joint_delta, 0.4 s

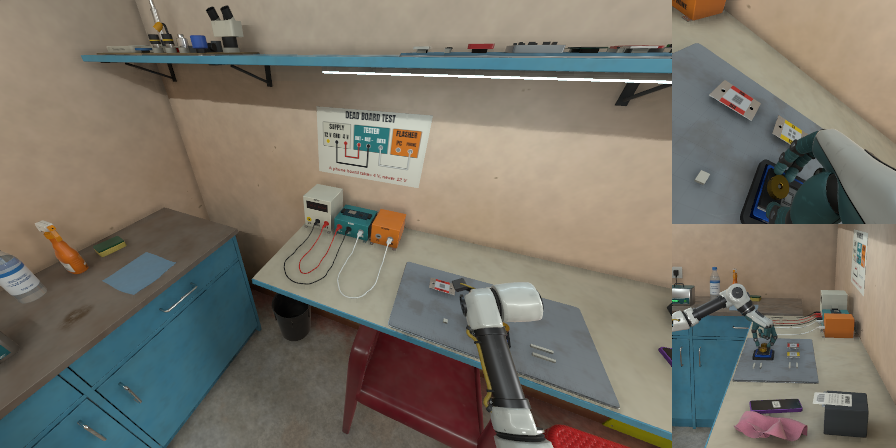R joints 18 17 96 0 -81 28, 522 -375 51, 0 0 -100, 88 -47 0, 29, tips 14 25 124, 24 69 125, 6 69 125, -10 40 63, -22 39 56. Torso joints 412. Base. Camera 84 -1 653, 82 3 -56, 4 -100 0

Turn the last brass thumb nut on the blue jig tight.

R500500500500500501487t502513497i499494499m500495499r500501500l500501501 B500500500
